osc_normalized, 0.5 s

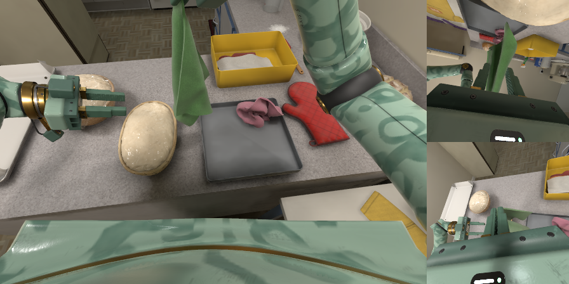R 453 56 415, 59 52 -62, 47 -84 -26, 3. L 385 214 236, 29 -88 -38, 95 32 0, 35. Base. Head 0 60. Camera 105 1 549, 50 0 -87, 0 -100 0

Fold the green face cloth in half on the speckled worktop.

[0.000, 0.001, 0.002, 0.000, 0.000, 0.000, 1.00, -0.058, -0.350, -0.092, -0.076, -0.040, 0.277, 0.28, 0.000, 0.000, 0.000, 0.000, 0.000]
